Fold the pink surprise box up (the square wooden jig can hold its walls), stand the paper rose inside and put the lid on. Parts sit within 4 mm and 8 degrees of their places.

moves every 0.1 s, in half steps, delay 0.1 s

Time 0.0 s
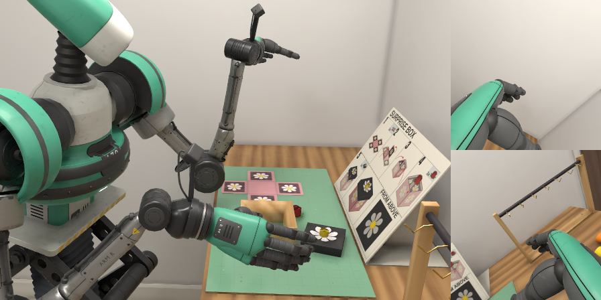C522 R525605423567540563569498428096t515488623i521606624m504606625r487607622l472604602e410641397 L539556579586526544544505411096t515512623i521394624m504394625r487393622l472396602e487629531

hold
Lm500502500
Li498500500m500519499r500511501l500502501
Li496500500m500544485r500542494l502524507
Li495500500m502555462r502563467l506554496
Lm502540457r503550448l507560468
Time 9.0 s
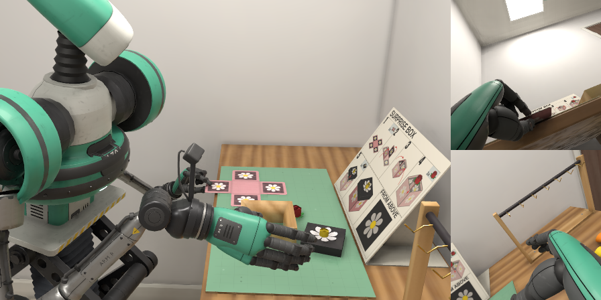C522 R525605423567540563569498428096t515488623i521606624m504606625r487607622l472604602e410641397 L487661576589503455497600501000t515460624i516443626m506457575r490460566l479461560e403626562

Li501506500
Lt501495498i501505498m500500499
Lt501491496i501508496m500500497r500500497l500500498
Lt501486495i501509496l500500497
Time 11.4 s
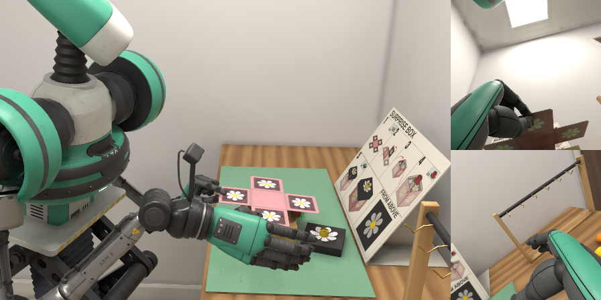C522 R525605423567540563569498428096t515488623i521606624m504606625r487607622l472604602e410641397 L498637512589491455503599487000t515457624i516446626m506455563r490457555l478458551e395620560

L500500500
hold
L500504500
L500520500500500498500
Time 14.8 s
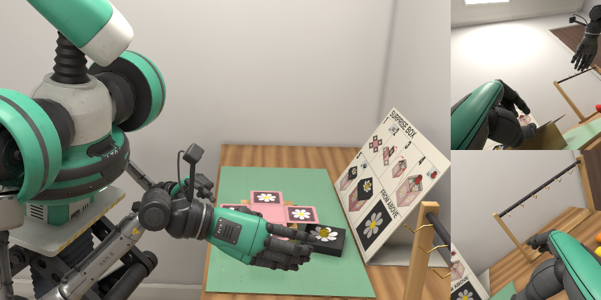C522 R525605423567540563569498428096t515488623i521606624m504606625r487607622l472604602e410641397 L491642513574528438480596519007t515469624i515437626m506456574r490460566l478461559e394602576

L512472503515534515500e515466529
L516474501515532515500t500497500i501505500e505486510
L520478502517528514500t500496500i501506500e511494511
L524482500521524512500i501506500e522494518
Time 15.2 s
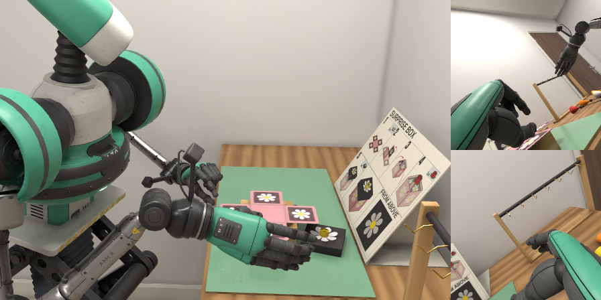C522 R525605423567540563569498428096t515488623i521606624m504606625r487607622l472604602e410641397 L493637512551545426476589538003t515467624i516441626m506456574r490460566l478461559e399595585

L528484501527518508500t500496500i501506500e519494516
L532484499534512507500i501506500e521492516
L534488497536510505500t500496500i501506499e532492521
L539492495538510503500t499496500i500504499e547484532
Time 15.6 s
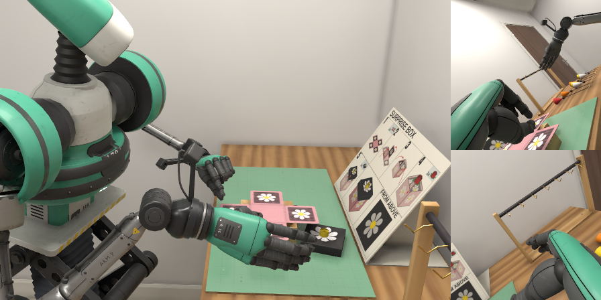C522 R525605423567540563569498428096t515488623i521606624m504606625r487607622l472604602e410641397 L499635512540564434477577560000t515463624i517448626m506456574r490460566l478461559e405593589

L543494496538510503500t500496500e557484535
L543494496538510505500t500496500e565480536
L543494496538510505500t500498499i500502499e575478533
L543494496536510503500t500495498i501506498m500500498r500500498l501499499e580476529
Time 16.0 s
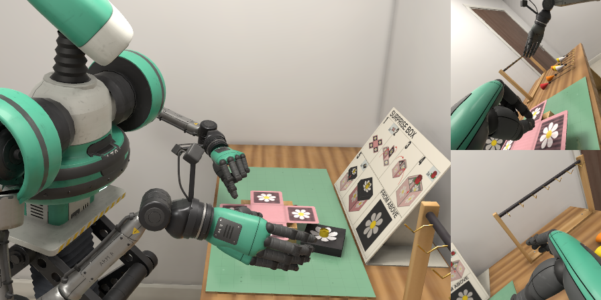C522 R525605423567540563569498428096t515488623i521606624m504606625r487607622l472604602e410641397 L507634512534579449480559578000t515460625i516448626m506456574r490460566l478461559e415590595

L543494496536510503500m500500497r500500497l501499498e584476524
L543496496538508503500m500500497r500500497l501500497e587474518
L543496494538508503500m500500497r500500497l500500497e589480510
L543494494536510503500m500500497r500499498e590484504
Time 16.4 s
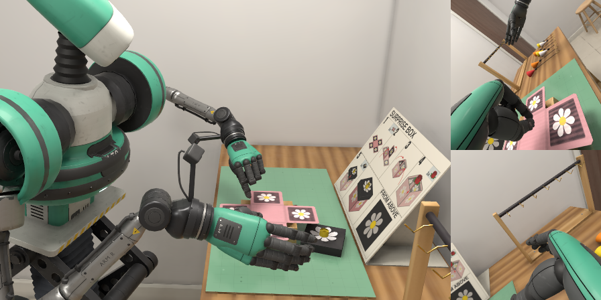C522 R525604423567540563569498428096t515488623i521606624m504606625r487607622l472604602e410641397 L517634511529592473486532594000t515460624i517449625m506456571r490460562l479461556e438584600

L541496494538510505500l500499499e595488496
L541498494536508503500r500499499l500499499e589488490
L537496493532508503500t501496499i501504499e579480489
L528496497526506502500e565474488
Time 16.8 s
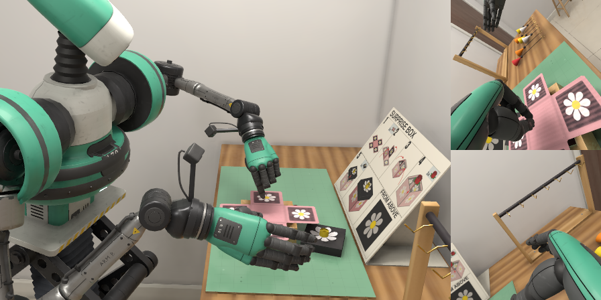C522 R525605423567540563569498428096t515488623i521606624m504606625r487607622l472604602e410641397 L525634511525596493491510599000t515460624i517449625m506456569r490459561l479460555e453582600

L516498497516504501500e541484490
L508498499508502501500t500497499e521492494
L502500500504502500500e508498497
L500500500
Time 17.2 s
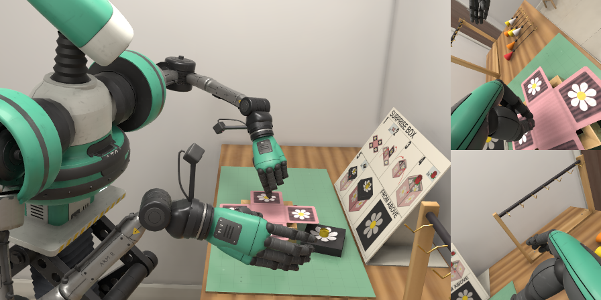C522 R525605423567540563569498428096t515488623i521606624m504606625r487607622l472604602e410641397 L528634511524597503494498600000t515461624i517449626m506456568r490459561l479460555e463578597

hold
hold
L498522496
L497544492
